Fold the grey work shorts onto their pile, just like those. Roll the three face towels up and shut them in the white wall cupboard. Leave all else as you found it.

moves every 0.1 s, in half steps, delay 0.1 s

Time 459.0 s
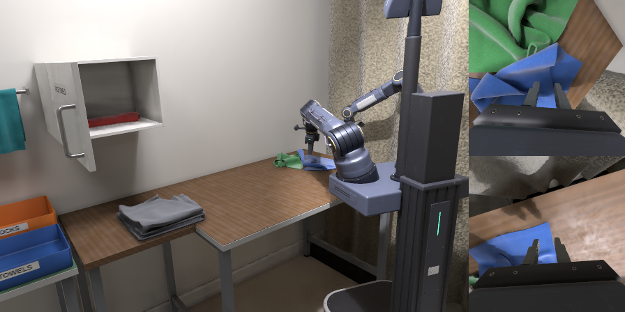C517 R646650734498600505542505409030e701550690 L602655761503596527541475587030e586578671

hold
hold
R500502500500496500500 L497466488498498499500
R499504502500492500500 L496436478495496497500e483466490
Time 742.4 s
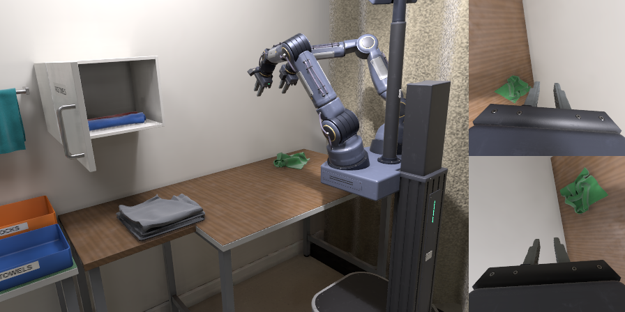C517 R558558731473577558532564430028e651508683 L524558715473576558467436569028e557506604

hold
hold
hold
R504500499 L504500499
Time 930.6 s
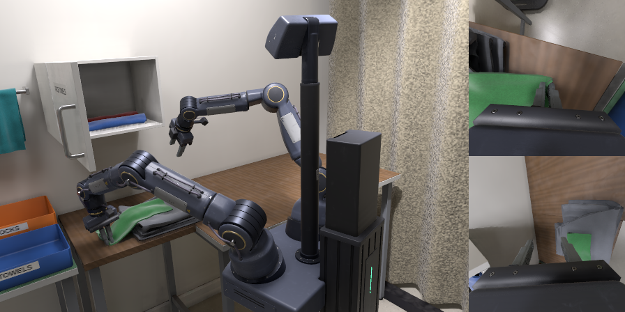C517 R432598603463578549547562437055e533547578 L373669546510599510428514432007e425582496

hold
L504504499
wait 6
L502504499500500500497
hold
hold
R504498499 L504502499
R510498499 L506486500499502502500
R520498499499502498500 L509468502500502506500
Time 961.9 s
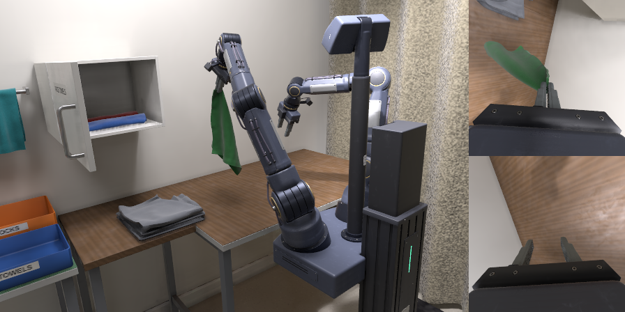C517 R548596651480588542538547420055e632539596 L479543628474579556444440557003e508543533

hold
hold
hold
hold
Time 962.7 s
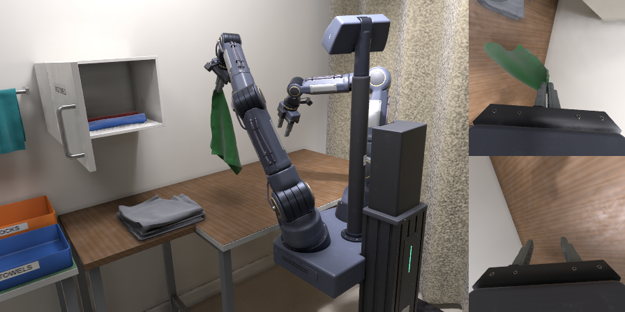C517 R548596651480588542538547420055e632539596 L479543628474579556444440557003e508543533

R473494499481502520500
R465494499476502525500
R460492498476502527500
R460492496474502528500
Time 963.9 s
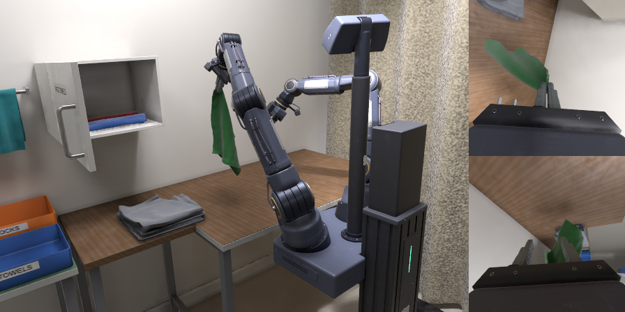C517 R522592650434575500519516403055e626543607 L479543628474579556444440557003e508543533

R445492494484496531500
R441492495484496533500
R439492496484496533500
R439492496484496531500
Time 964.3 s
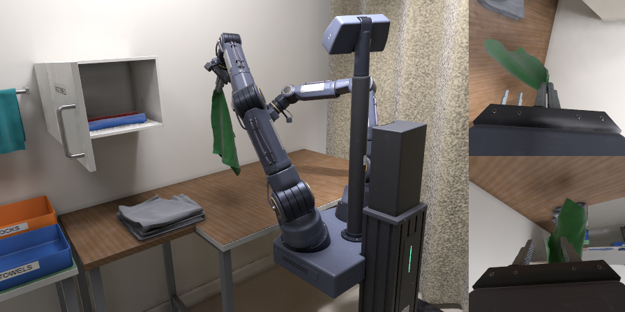C517 R509591650419558489519508402055e623547615 L479543628474579556444440557003e508543533

R439492496484496531500
R434492495484496533500
R439492496486496531500
R462494496491498519500
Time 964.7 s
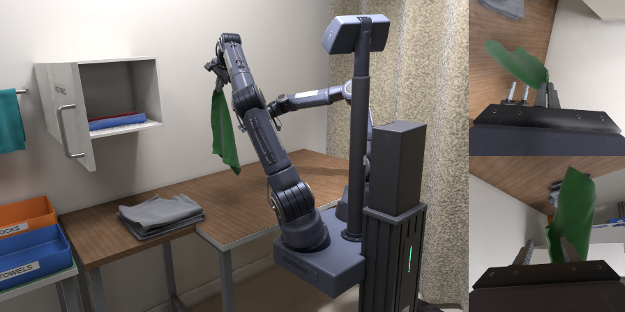C517 R496590649409538481521501402055e619555626 L479543628474579556444440557003e508543533

R486496495
hold
R501500498
hold
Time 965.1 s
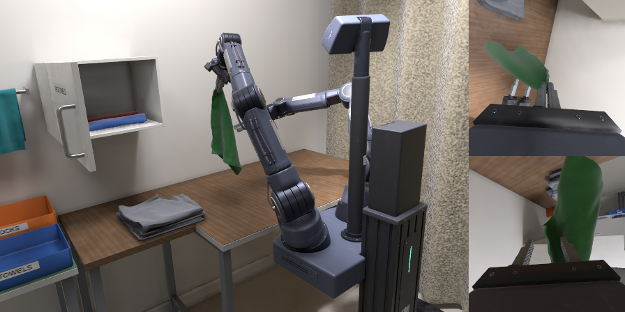C517 R494589649408535481521500402055e618556627 L479543628474579556444440557003e508543533

hold
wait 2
R501498498
R501498498500500500492
R493502498
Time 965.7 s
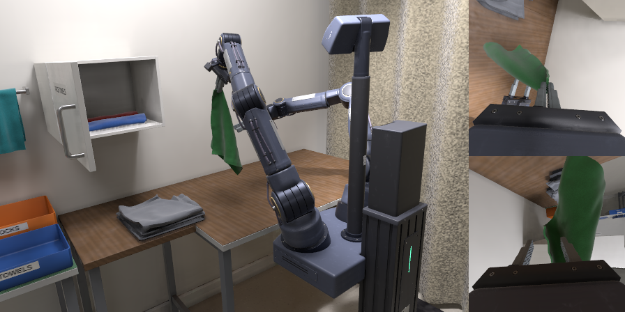C517 R494590649408535481521500402055e618556627 L479543628474579556444440557003e508543533

R484506496
R478510494
R477508492501498502492
R477510492
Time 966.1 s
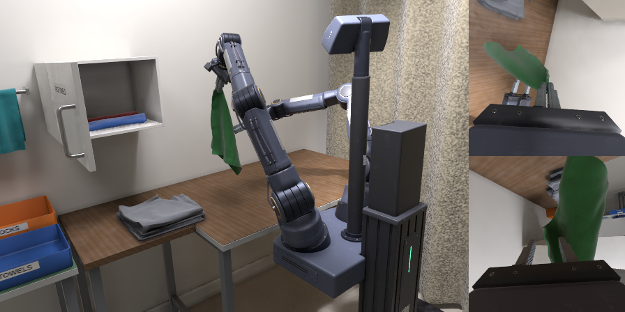C517 R490592648408534480521500402039e615558629 L479543628474579556444440557003e508543533

R479510493500500500492
R480508495
R482504495500500500493
R488502495
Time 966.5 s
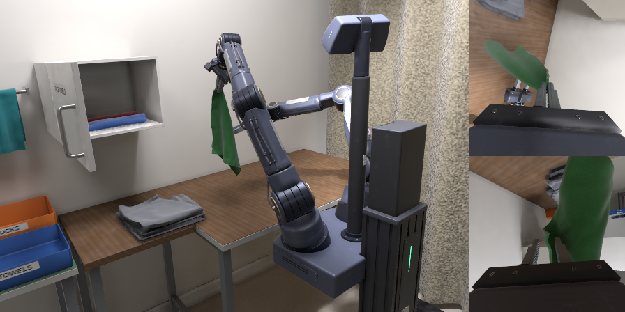C517 R486593647408534480522500402024e611559630 L479543628474579556444440557003e508543533

hold
hold
R501498498500500500492
hold
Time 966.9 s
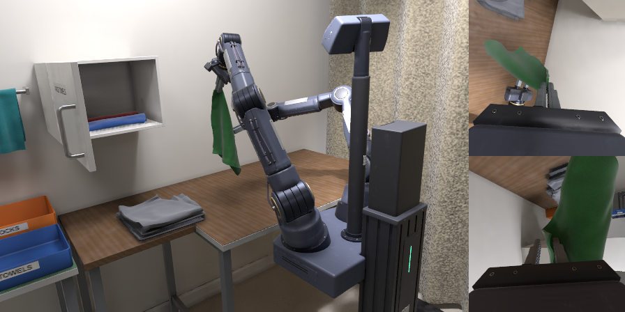C517 R485594647408534480522500402016e611559630 L479543628474579556444440557003e508543533

R501498498500500500493
hold
R501500498500500500496
hold
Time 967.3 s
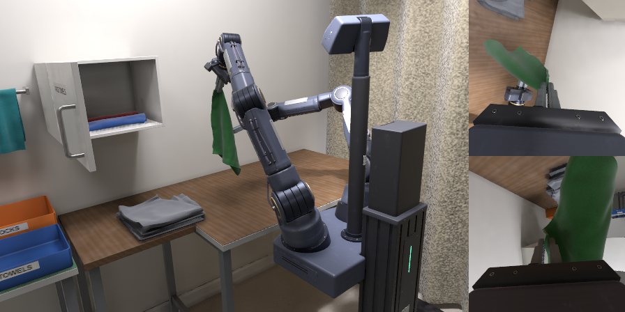C517 R485594647408534480522500402003e611559630 L479543628474579556444440557003e508543533

R502498499500500500497
hold
R501498498
hold
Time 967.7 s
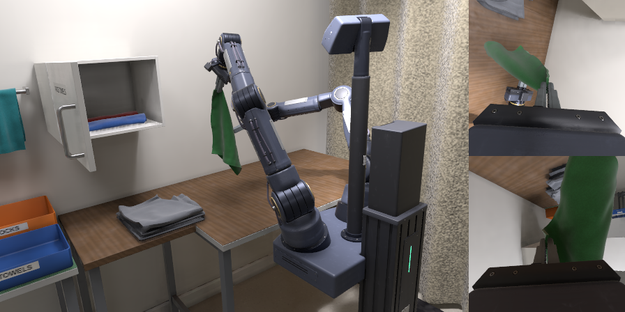C517 R485594647408534480521499402003e611559630 L479543628474579556444440557003e508543533

hold
hold
hold
hold
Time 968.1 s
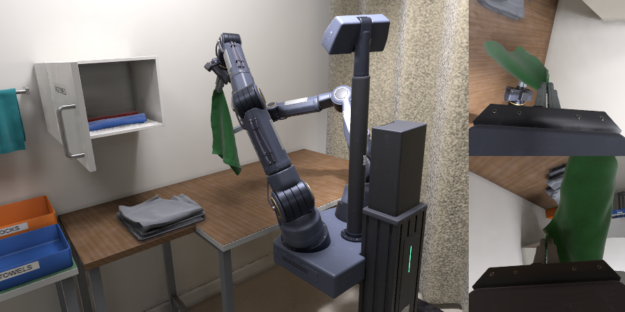C517 R485594647408534480521500402003e611559630 L479543628474579556444440557003e508543533

hold
hold
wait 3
R521496494506498492500 L507508488496500499500
R541494491510496483500 L515516477491502498500
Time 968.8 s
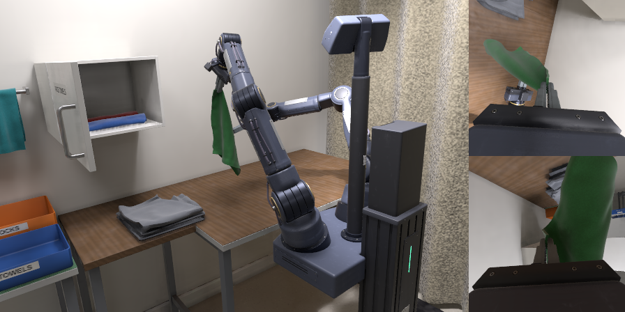C517 R485594647409535480522500402003e611558629 L479543628474579556444441557003e508543532

R552490486512496476500 L519520472489502499500
R552492486512496474500 L519522472489502499500
R553492488512494474500 L515526473489500499500
R553492488512494476500 L515526473489500499500
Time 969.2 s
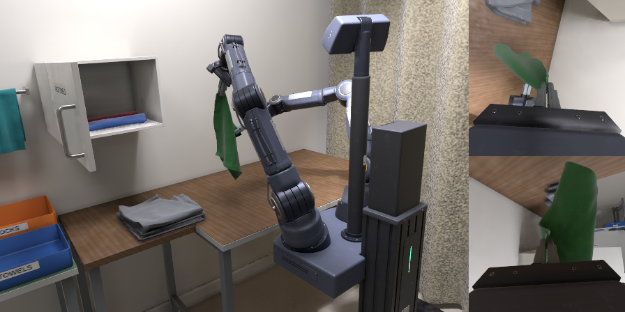C517 R496593645416551481525504403003e615551621 L482548623475583550444446562003e508542527

R552492486512494476500 L517524472489502499500
R552494484512494476500 L519524472489502497500
R552492486512494476500 L519526472491500496500
R554492485512494474500 L519526470489500499500
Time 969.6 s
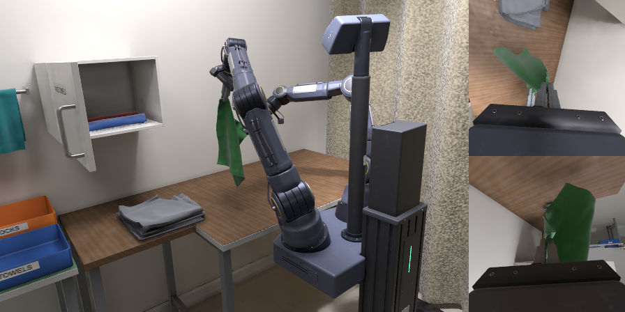C517 R506591642427566482530508405003e618546614 L486554617476587544443451566003e508541523

R554492483512494474500 L519526470489502499500
R549492483512496476500 L519526470489502499500
R549492483513494478500 L519528470489502497500
R551492482515494477500 L519528470489500497500
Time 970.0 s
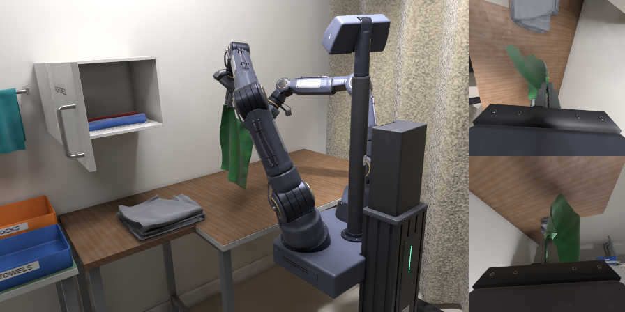C517 R517590640440579486534510407003e621543608 L489559612477590538443456570003e509540518

R553492481515492477500 L521530470488502495500
R551492480515492477500 L521530470488502495500
R551492480515492477500 L520530468490502494500
R551492480515492477500 L521532470490500494500
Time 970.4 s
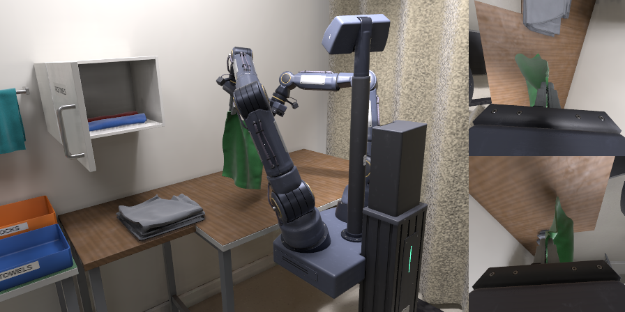C517 R527588636453588492541514410002e624541604 L493566606481593531443464574003e509539514

R552490480515492477500 L522532467488500495500
R550492478513492478500 L522532467488502495500
R550492478513492478500 L520532468488502495500
R550490478515492477500 L520532468490502492500
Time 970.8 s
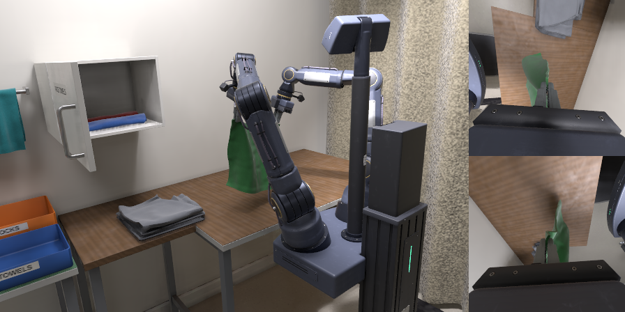C517 R538587632468595499548515414002e628540599 L497573600484596524442471576003e510539510

R550490478515492477500 L522534467490502492500
R549490476515492477500 L522534467488502495500
R549490476515494479500 L522534467488500495500
R548490477515494479500 L522534467488500495500
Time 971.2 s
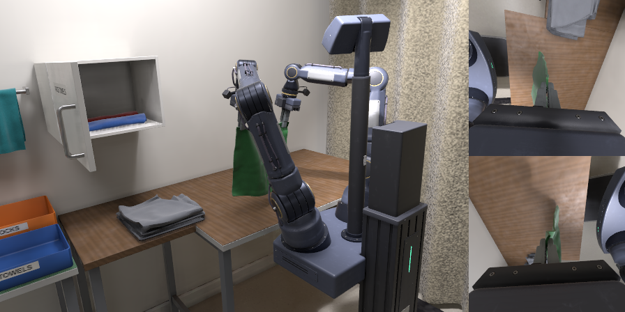C517 R548585628483598508555516418002e631539596 L502580593489598516442480579003e511539507

R531494485509496487500 L515520477
hold
hold
hold
